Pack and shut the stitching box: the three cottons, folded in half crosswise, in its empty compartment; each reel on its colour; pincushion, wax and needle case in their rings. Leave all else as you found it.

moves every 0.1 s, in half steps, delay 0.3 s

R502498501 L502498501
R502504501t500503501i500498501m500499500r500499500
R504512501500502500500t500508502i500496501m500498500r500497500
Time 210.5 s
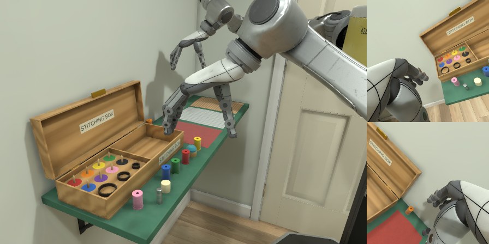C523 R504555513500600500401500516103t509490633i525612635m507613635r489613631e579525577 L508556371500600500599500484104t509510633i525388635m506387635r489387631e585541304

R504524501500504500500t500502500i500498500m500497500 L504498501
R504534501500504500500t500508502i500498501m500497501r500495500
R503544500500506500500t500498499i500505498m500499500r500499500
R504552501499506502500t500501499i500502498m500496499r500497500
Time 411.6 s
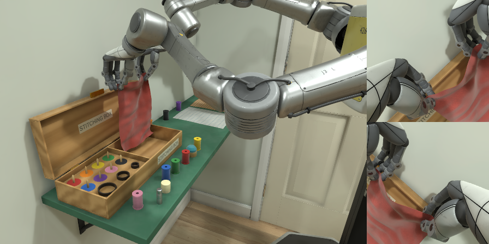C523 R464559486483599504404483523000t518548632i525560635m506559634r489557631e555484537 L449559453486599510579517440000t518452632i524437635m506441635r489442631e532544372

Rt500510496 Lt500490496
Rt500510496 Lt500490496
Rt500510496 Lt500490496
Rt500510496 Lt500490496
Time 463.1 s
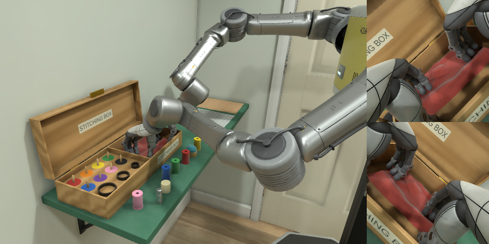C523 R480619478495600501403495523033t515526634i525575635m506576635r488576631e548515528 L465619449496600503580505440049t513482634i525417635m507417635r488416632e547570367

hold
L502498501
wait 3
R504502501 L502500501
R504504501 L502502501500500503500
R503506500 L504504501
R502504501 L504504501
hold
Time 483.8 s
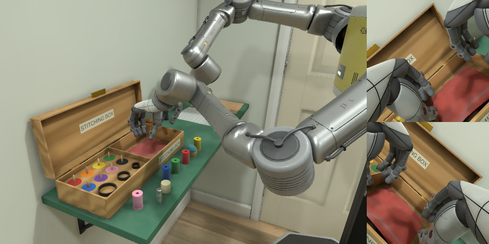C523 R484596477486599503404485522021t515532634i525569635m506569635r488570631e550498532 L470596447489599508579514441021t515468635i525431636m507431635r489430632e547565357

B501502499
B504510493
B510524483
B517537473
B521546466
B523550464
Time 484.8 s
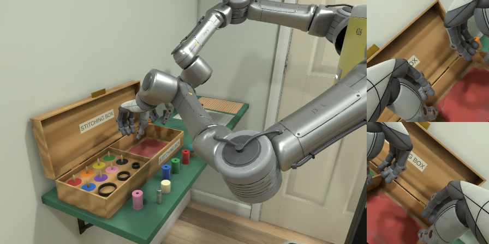C523 R474596476486599505407486533021t515532634i525569635m506569635r488570631e546498522 L456596447490599509572514432021t515468635i525431636m507431635r489430632e521565349

hold
hold
hold
hold
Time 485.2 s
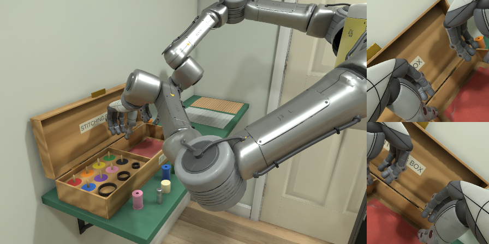C523 R470596476487599505409486538021t515532634i525569635m506569635r488570631e545498520 L451596448491599510568514428021t515468635i525431636m507431635r489430632e513565347

hold
hold
hold
hold
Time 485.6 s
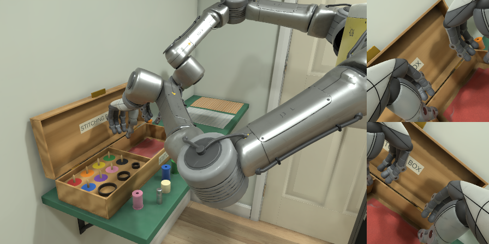C523 R471596476487599505409486538021t515532634i525569635m506569635r488570631e545498519 L451596448490599510568514428021t515468635i525431636m507431635r489430632e513565347

hold
hold
R508498509t500499500i500501500m500501500r500501500 L506498502t500501500m500499500r500499500
R518498519t500498500i500502500m500502500r500502500 L510496503
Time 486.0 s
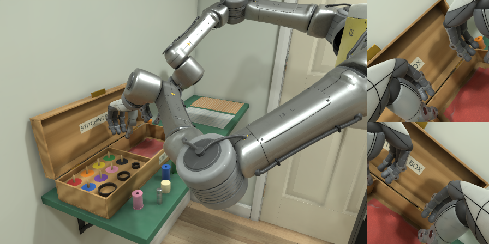C523 R471596476487599505409486538021t515532634i525569635m506569635r488570631e545498519 L452596448490599510568514428021t515468635i525431636m507431635r489430632e513565347

R529496532498498499500t499497500i500503500m500503500r500503500 L518496506502498501500t500502500i500498500m500498500r500498500
R537496541t500498500i500502500r500502500 L522494507502496501500t500501500i500499500m499500500r500499500
R542494550500498497500t499496500i500504500m500504500r500504500 L527494508500496500500t500503500i500497500m500498500r500497500
R548496556500498497500t500499500i500502500m500502500r500501500 L528494509500496500500t500501500i500499500m500499500r500499500
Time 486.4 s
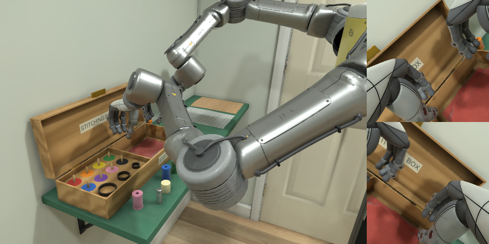C523 R474596479487599505408486537025t515530634i525571635m506571635r488572631e547497523 L453596449490599510569514429023t515469635i525430636m507429635r489429632e513566347

R548496559500498497500t499496500i500504500m500504500r500504500 L528496509502496501500t499504500i500496500m500496500r500497500
R549496560500498497500t500498500i500501500m500501500r500501500 L530496510500496503500t500501500i500499500m500499500r500500499
R551494559500498497500t499495500i500504500m500504500r500504500 L530496510t499503500i500497500m500497500r500497500
R551496559500498497500t500499500i500501500m500501500r500501500 L530496510502496501500t500500499i500500499m500499500r500499500
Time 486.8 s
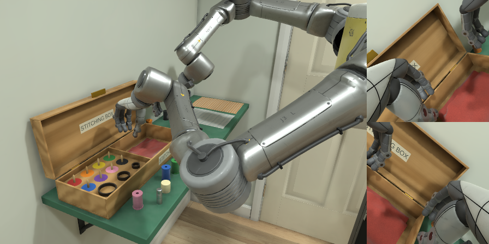C523 R483595491488599504408487536032t515527634i525575635m506575635r488575631e555494534 L458595451489599511571515431028t515471635i525427636m506427635r489427632e515569348

R548502559498498496500t499496500i500504500m500504500r500504500 L528494509t499504500i500497500m500496500r500496500
R546506558t500499500i500501500m500501500r500502500e542490537 L528494509502496501500t500501500i500499500m500499500r500499500
R544510558498502496500t499496500i500504500m500504500r500504500e539492532 L529496512500496500500t499504500i500496500m500497500r500497500
R542512560499502494500t500499500i500501500m500501500r500501500e540498533 L529498512500496500500t500501500i500499500m500499500r500499500
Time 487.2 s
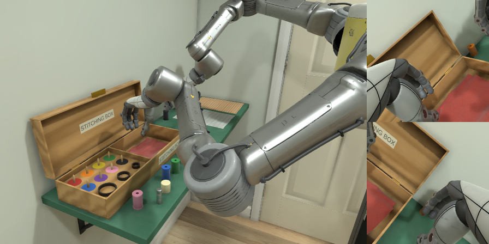C523 R493595504490599503407489534038t514523634i525578635m506578635r488579632e565491545 L464594453488599511573517433033t515474634i525425635m506424635r488424631e517572349

R544514561499502494500t499496500i500504500m500504500r500504500 L529496512502496501500t499504500i500496500m500496500r500496500
R542514560t500499500i500501500m500501500r500501500 L527496513502496501500t500501500i500499500m500499500r500499500
R542514560500502497500t499496500i500504500m500504500r500504500 L528498516502496501500t499504500i500496500m500496500r500496500
R542514560499502494500t500499500i500501500m500501500r500501500 L528498519t500501500i500499500m500499500r500499500
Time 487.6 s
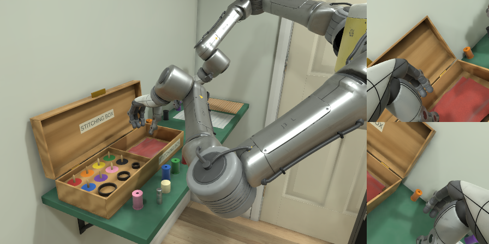C523 R503598517493600502407492535045t514520634i525581636m506582635r488582632e575490553 L470594455487598512575518436039t514477634i525422635m506421635r488421631e518574351

R541516559499502494500t499496500i500504500m500504500r500504500 L528498519500496503500t499504500i500496500m500496500r500496500
R539520558498502496500t500499500i500501500m500501500r500501500 L528498519t500501500i500499500m500499500r500499500
R536528555t499496500i500504500m500504500r500504500 L528500519502496501500t499504500i500496500m500497500r500496500
R534536551500502497500t499495500i500505500m500505500r500505500 L527498518502496501500t500501500i500499500m500499500r500499500
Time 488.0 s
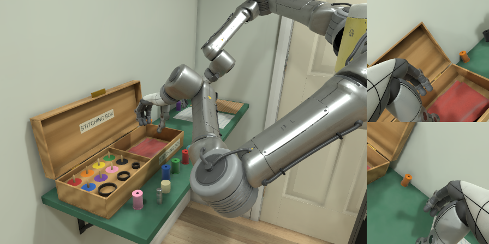C523 R511601530496600502407495537051t513517634i525585636m506585635r488585632e585490560 L476593460485598512576519438045t514480634i525419635m507418636r488418631e520577355

R528538542t499495500i500505500e508518509 L523498515t499504500i500496500m500496500r500496500
R519530532e504514505 L519498512502498501500t500501500i500499500m500499500r500499500
R514522521498500499500e500516503 L514500508502498501500t499504500i500496500m500497500r500496500
R510514513 L510500503
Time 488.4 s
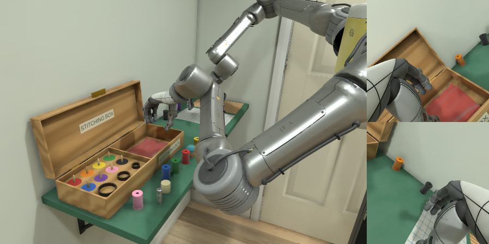C523 R518609541498600501407497538062t512512634i525590636m506590635r488591632e592494564 L481593464484598512577520440051t513483634i525415635m507415636r488415631e521580360

R506504505 Lm500498500
hold
hold
hold
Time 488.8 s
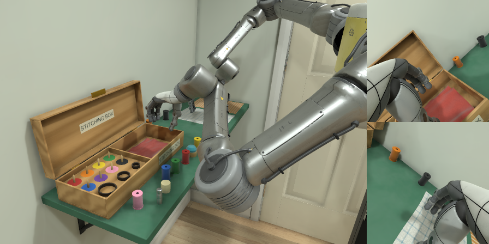C523 R520612545498600500407498537063t512511634i525591636m506591635r488591632e593496565 L483594465483598513578521441058t512486634i525412635m507412636r488411631e522581361

hold
hold
R499498494 L501498496
hold
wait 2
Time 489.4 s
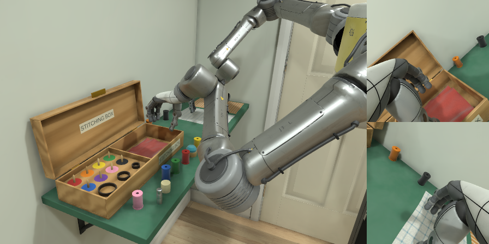C523 R520612544498600500407498538063t512511634i525591636m506591635r488591632e593496565 L483594465484598513578521441058t512487634i525412635m507412636r488411631e522581361

R501502498
R501506498
R501512496
R501516496501500498500
R501522496
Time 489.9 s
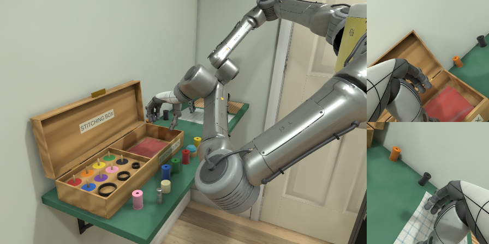C523 R520613544498600500407498538063t512511634i525591636m506591635r488591632e592496564 L483594465484598513578521441058t512487634i525412635m507412636r488411631e522581361

R501524496
R501522496
R501518498
R501510498500500500500
